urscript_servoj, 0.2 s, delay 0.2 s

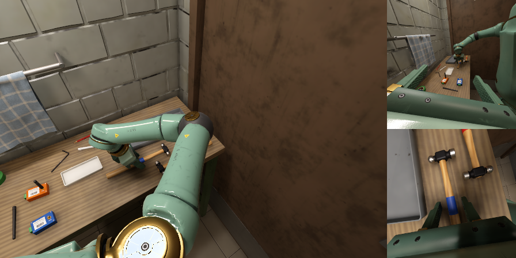R joints 94 42 -104 104 -149 112 110, 498 -270 17, 6 -37 -93, -99 -15 -1, 48. L joints -6 26 58 133 -87 111 -98, 304 315 256, 44 -90 -7, -86 -39 -33, 110. Torso joints 257. Base. Camera 10 -263 705, 60 -29 -74, -40 -92 3
servoj([1.6383, 0.7272, -1.8065, 1.8098, -2.6029, 1.9529, 1.9283]) # right
rq_move(145) # right
servoj([-0.0971, 0.4570, 1.0188, 2.3166, -1.5217, 1.9303, -1.7029]) # left
rq_move(0) # left
set_torso([0.257])
set_base([0.000, 0.000, 0.0000])

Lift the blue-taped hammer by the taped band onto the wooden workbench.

servoj([1.6752, 0.7214, -1.8072, 1.8313, -2.5926, 1.9935, 1.9195]) # right
servoj([-0.0974, 0.4570, 1.0192, 2.3159, -1.5215, 1.9307, -1.7037]) # left
set_base([0.000, 0.000, 0.0001])
